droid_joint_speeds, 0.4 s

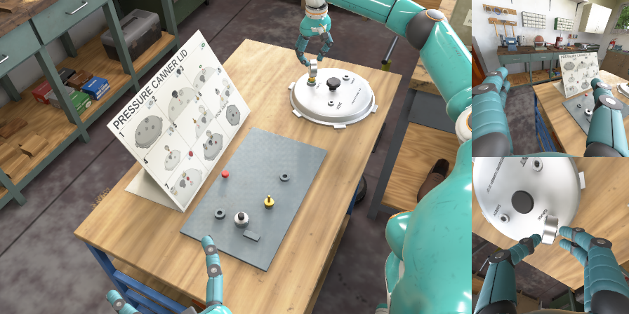R joints 85 83 -53 59 -90 100 134, 529 -555 984, -1 -1 -100, 73 68 -1, 28, tips 0 -23 145, 12 22 146, -12 22 147. L joints 25 54 41 142 73 -63 106, 451 288 1182, 88 -47 -7, -47 -88 2, 126, tips 0 75 145, 12 -74 147, -12 -74 147. Torso joints 434. Base. Camera 211 446 1709, 35 -56 -75, -88 -47 -7

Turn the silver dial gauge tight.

[-0.01, 0.00, 0.02, 0.01, 0.00, 0.00, -2.17, 0.74, 0.000, 0.000, 0.000, 0.000, 0.000, 0.000, 0.000, 0.000, 0.000, 0.00, 0.00, 0.00, 0.00, 0.00, 0.00, 0.00, 0.00, 0.000, 0.000, 0.000, 0.000, 0.000, 0.000, 0.000, 0.000, 0.000, 0.000, 0.000, 0.000, 0.000]
